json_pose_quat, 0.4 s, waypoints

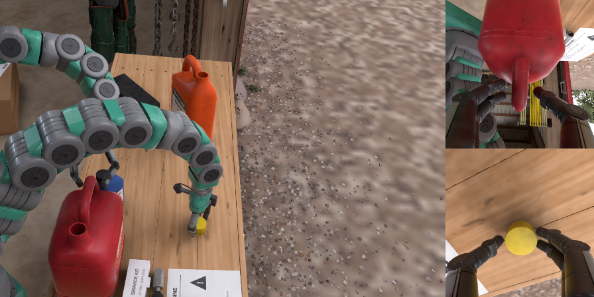R 599 -466 890, 0 0 -100, 94 35 0, 53, tips 0 -35 145, 12 34 147, -12 34 147. L 379 -280 1093, -66 -56 -50, 64 -77 0, 45, tips 0 31 145, 12 -31 146, -12 -30 147. Camera -150 -1013 1990, 63 42 -65, 62 -77 11
{"right": {"position": [0.599, -0.466, 0.890], "rotation": [0.002, -0.570, -0.822, 0.000], "gripper": 0.053, "thumb": [0.000, -0.035, 0.145], "index": [0.012, 0.034, 0.147], "middle": [-0.012, 0.034, 0.147]}, "left": {"position": [0.379, -0.280, 1.093], "rotation": [0.172, 0.814, 0.296, -0.470], "gripper": 0.045, "thumb": [0.000, 0.031, 0.145], "index": [0.012, -0.031, 0.146], "middle": [-0.012, -0.030, 0.147]}}

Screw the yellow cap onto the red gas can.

{"right": {"position": [0.599, -0.466, 0.901], "gripper": 0.030, "thumb": [0.000, -0.029, 0.145], "index": [0.012, 0.027, 0.147], "middle": [-0.012, 0.027, 0.147]}, "left": {"gripper": 0.024, "thumb": [0.000, 0.021, 0.144], "index": [0.012, -0.022, 0.146], "middle": [-0.012, -0.021, 0.146]}}
